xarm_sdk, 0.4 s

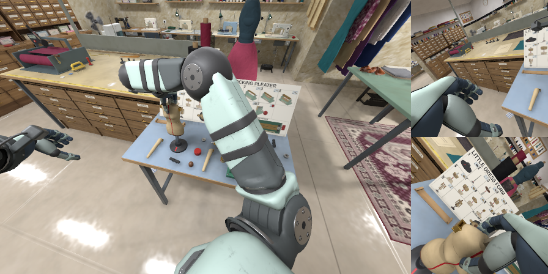R 599 -307 266, 0 -2 -100, 50 -87 2, 44, tips 12 10 104, 20 67 105, 6 67 106, -9 36 46. L 521 39 339, 12 -43 -89, -99 -1 -13, 58, tips 13 -4 104, 18 -75 105, 3 -75 106, -11 -75 102. Base. Head -44 46. Camera 112 -56 617, 50 -48 -72, -69 -72 0
right.set_servo_cartesian([599.4, -307.2, 265.6, 178.9, 0.9, 29.8])
right.set_gripper_position(467)
right.move_thumb(12.3, 10.2, 104.3)
right.move_index(19.8, 67.1, 105.3)
right.move_middle(5.6, 67.1, 105.9)
right.move_ring(-8.8, 36.5, 46.3)
left.set_servo_cartesian([521.3, 38.8, 339.4, -171.6, -25.4, -93.2])
left.set_gripper_position(617)
left.move_thumb(12.6, -4.0, 104.4)
left.move_index(17.6, -74.8, 105.2)
left.move_middle(3.2, -75.3, 105.6)
left.move_ring(-10.8, -75.1, 102.1)
base.move(0.0, 0.0, 0.0)
head.move(-44.0, 45.8)

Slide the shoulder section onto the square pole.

right.set_servo_cartesian([599.6, -307.5, 265.4, 178.9, 1.0, 29.8])
right.set_gripper_position(595)
right.move_thumb(12.2, 3.0, 104.2)
right.move_index(19.8, 73.8, 105.4)
right.move_middle(5.6, 75.0, 105.3)
right.move_ring(-8.8, 36.0, 48.8)
left.set_servo_cartesian([521.5, 38.7, 339.3, -171.6, -25.4, -93.2])
left.set_gripper_position(616)
left.move_thumb(12.6, -4.3, 104.4)
left.move_index(17.6, -74.6, 105.2)
left.move_middle(3.2, -75.8, 105.6)
left.move_ring(-10.9, -74.9, 102.1)
base.move(0.2, -0.1, 0.0)
